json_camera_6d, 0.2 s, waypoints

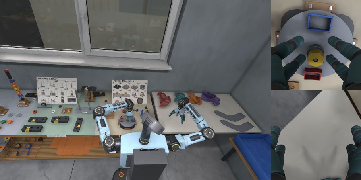R 400 270 1359, -10 77 63, -80 -44 40, 112, tips 19 -66 131, 19 66 131, -19 66 131, -19 -66 131. L -62 297 1474, -3 76 65, 16 64 -75, 38, tips 19 27 131, 19 -27 131, -19 -26 131, -19 26 131. Base. Camera 1236, 10 -77 -64
{"right": {"position": [0.400, 0.270, 1.359], "rotation": [-0.587, 0.467, -0.661, -0.803, -0.437, 0.405], "gripper": 0.112, "thumb": [0.019, -0.066, 0.131], "index": [0.019, 0.066, 0.131], "middle": [-0.019, 0.066, 0.131], "ring": [-0.019, -0.066, 0.131]}, "left": {"position": [-0.062, 0.297, 1.474], "rotation": [0.987, -0.083, 0.137, 0.158, 0.642, -0.750], "gripper": 0.038, "thumb": [0.019, 0.027, 0.131], "index": [0.019, -0.027, 0.131], "middle": [-0.019, -0.026, 0.131], "ring": [-0.019, 0.026, 0.131]}, "base": [0.000, 0.000, 0.000]}

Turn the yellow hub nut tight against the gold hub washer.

{"right": {"position": [0.400, 0.270, 1.359], "rotation": [-0.587, 0.467, -0.661, -0.803, -0.437, 0.405], "gripper": 0.112, "thumb": [0.019, -0.066, 0.131], "index": [0.019, 0.066, 0.131], "middle": [-0.019, 0.066, 0.131], "ring": [-0.019, -0.066, 0.131]}, "left": {"position": [-0.067, 0.290, 1.482], "rotation": [0.676, -0.482, 0.557, 0.736, 0.485, -0.473], "gripper": 0.038, "thumb": [0.019, 0.027, 0.131], "index": [0.019, -0.027, 0.131], "middle": [-0.019, -0.027, 0.131], "ring": [-0.019, 0.027, 0.131]}, "base": [0.000, 0.000, 0.000]}
